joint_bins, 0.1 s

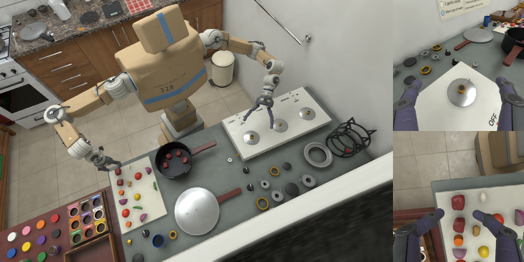R joints 100 100 -108 115 -82 -5 32, 196 -541 893, -1 0 -100, 31 95 0, 49, tips 0 -33 146, 0 33 146. L joints 30 57 -20 100 -59 6 144, 472 270 985, 49 -69 -53, -82 -58 0, 126, tips 0 75 146, 0 -74 147. Torso joints 529. Base. Camera 798 -250 1970, -43 19 -88, 54 84 -8

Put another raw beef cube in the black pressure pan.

126 128 125 129 133 125 126 100 128 128 128 128 128 128 128 128 128 128 128 128 128 255 128 128 128 128 128 128 128 128 128 128
